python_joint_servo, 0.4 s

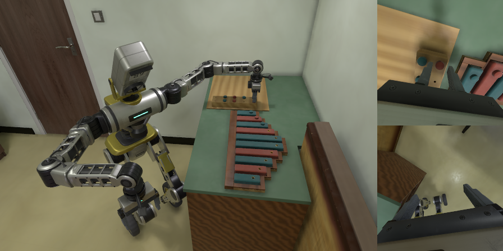R joints 101 42 -91 85 -82 97 -137, 502 -229 899, 0 0 -100, 0 -100 0, 110. L joints 79 106 -77 67 -88 94 4, 195 710 852, 0 0 -100, 69 -72 0, 37. Torso joints 270. Base. Camera 1030 -365 1652, -66 45 -60, 61 79 -7
right.servo_j([1.764, 0.739, -1.585, 1.477, -1.439, 1.699, -2.396])
right.gripper.move(0.110)
left.servo_j([1.382, 1.858, -1.338, 1.164, -1.542, 1.642, 0.075])
left.gripper.move(0.037)
torso.move(0.270)
base.move(0.000, 0.000, 0.000)

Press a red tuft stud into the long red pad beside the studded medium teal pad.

left.servo_j([1.376, 1.859, -1.373, 1.168, -1.523, 1.605, 0.076])
